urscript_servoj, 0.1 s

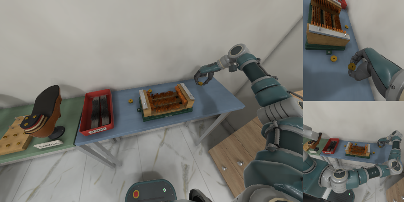R joints 73 57 -56 59 104 -83 -61, 612 -383 892, 0 0 -100, 51 86 0, 22, tips 15 29 124, 24 65 125, 6 66 125, -10 41 56, -22 41 51. Torso joints 580. Base. Camera 131 -14 1299, 66 -7 -75, -11 -99 0
servoj([1.2739, 0.9933, -0.9778, 1.0213, 1.8130, -1.4493, -1.0666])
rq_move(196)
set_thumb([0.015, 0.029, 0.124])
set_index([0.024, 0.065, 0.125])
set_middle([0.006, 0.066, 0.125])
set_ring([-0.010, 0.041, 0.056])
set_little([-0.022, 0.041, 0.051])
set_torso([0.580])
set_base([0.000, 0.000, 0.0000])

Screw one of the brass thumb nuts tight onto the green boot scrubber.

servoj([1.3886, 0.8335, -0.9857, 0.8372, 1.8283, -1.7637, -1.4349])
rq_move(237)
set_thumb([0.016, 0.040, 0.121])
set_index([0.023, 0.060, 0.124])
set_middle([0.006, 0.059, 0.123])
set_ring([-0.010, 0.043, 0.056])
set_little([-0.021, 0.041, 0.051])
set_base([0.000, 0.000, 0.0002])
